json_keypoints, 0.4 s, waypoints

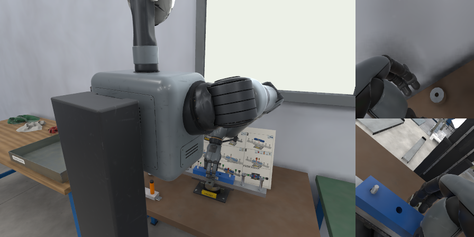R 430 -31 105, -1 1 -100, -99 -16 1, 54, tips 17 11 124, 27 82 125, 6 82 125, -13 41 64. L 702 397 63, 0 2 -100, -97 -25 -1, 47, tips 17 -15 123, 26 -79 125, 6 -78 125, -13 -40 67. Base. Camera -317 -371 648, 76 57 -31, 59 -81 -1
{"right": {"points": [430.7, -31.5, 225.3, 466.4, -24.5, 105.1, 393.3, -36.6, 105.5], "thumb": [16.9, 11.1, 123.7], "index": [26.7, 81.7, 124.8], "middle": [5.6, 81.6, 124.9], "ring": [-13.2, 40.7, 63.6]}, "left": {"points": [701.5, 395.2, 182.9, 669.7, 388.7, 62.6, 734.5, 405.6, 63.2], "thumb": [17.0, -15.0, 123.4], "index": [26.4, -78.7, 124.6], "middle": [5.6, -78.3, 124.7], "ring": [-13.1, -40.3, 67.2]}, "base": [0.0, 0.0, 0.000]}

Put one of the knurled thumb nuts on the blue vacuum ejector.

{"right": {"points": [432.1, -34.2, 272.1, 468.6, -42.1, 152.2, 395.0, -37.5, 152.2], "thumb": [17.0, 12.7, 123.7], "index": [26.9, 80.8, 124.8], "middle": [5.6, 80.7, 124.9], "ring": [-13.1, 40.4, 66.7]}, "left": {"points": [701.5, 395.2, 183.0, 669.3, 388.7, 62.7, 734.8, 405.7, 63.3], "thumb": [16.3, -14.6, 123.7], "index": [26.4, -79.0, 124.7], "middle": [5.6, -78.4, 124.8], "ring": [-13.1, -41.0, 66.7]}}
